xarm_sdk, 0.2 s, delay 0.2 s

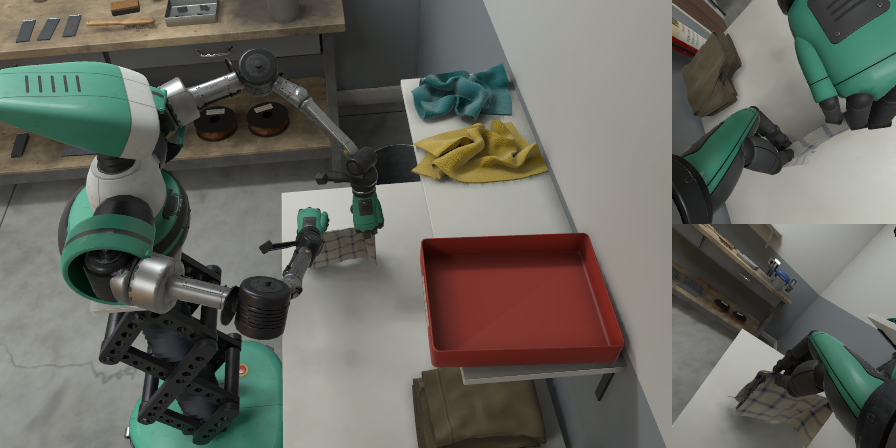R 371 134 948, 4 42 -91, 6 91 42, 0, tips 13 37 125, 23 49 125, 1 50 127, -13 47 122, -28 49 109. L 507 131 949, -1 42 -91, -6 90 42, 0, tips 16 -38 124, 19 -52 126, 4 -52 126, -13 -47 121, -28 -49 110. Base. Camera 437 -1016 2241, 0 67 -74, 100 -7 -6
right.set_servo_cartesian([371.4, 133.9, 948.0, 155.2, 0.5, 175.9])
right.set_gripper_position(0)
right.move_thumb(13.5, 36.7, 124.8)
right.move_index(23.4, 48.7, 125.2)
right.move_middle(1.4, 49.8, 127.0)
right.move_ring(-12.6, 47.2, 121.9)
right.move_little(-27.9, 48.9, 109.5)
left.set_servo_cartesian([506.8, 131.0, 948.6, 155.0, 0.6, -176.7])
left.set_gripper_position(0)
left.move_thumb(16.1, -38.2, 123.6)
left.move_index(18.9, -52.4, 126.1)
left.move_middle(3.7, -51.7, 125.7)
left.move_ring(-12.7, -47.3, 121.2)
left.move_little(-27.8, -49.4, 109.5)
base.move(0.0, 0.0, 0.0)

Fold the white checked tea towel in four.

right.set_servo_cartesian([369.8, 121.7, 939.6, 155.2, 0.5, 175.9])
right.move_thumb(18.8, 67.2, 111.6)
right.move_index(18.9, 34.2, 119.0)
right.move_middle(4.6, 38.8, 121.1)
right.move_ring(-12.5, 47.8, 121.7)
right.move_little(-28.0, 49.2, 109.5)
left.set_servo_cartesian([506.1, 118.4, 941.2, 155.0, 0.7, -176.8])
left.move_thumb(18.6, -64.9, 111.5)
left.move_index(19.6, -33.2, 117.8)
left.move_middle(4.6, -42.9, 121.2)
left.move_ring(-12.6, -47.6, 121.2)
left.move_little(-27.7, -50.2, 109.5)
base.move(0.2, -0.2, 0.0)
